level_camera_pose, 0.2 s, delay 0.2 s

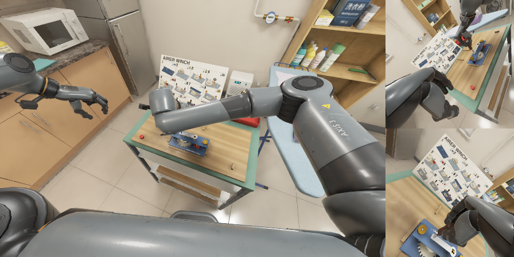R -62 451 394, 5 100 -3, 33 1 94, 14, tips 17 29 123, 24 57 125, 6 62 124, -14 43 56. L -391 376 369, -1 100 1, -77 0 -64, 38, tips 16 -20 124, 26 -74 125, 6 -74 124, -13 -40 67. Camera 612, 0 79 61, 100 0 0
R485613349505600497533501594014t500500500i500500500m500500500r500500500 L402594342499600501423500436038t500500500i500500500m500500500r500500500

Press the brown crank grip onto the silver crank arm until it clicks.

R497613342503600500533499594000t502516495i499492497m500493497 Li500501499m500499500r500500499
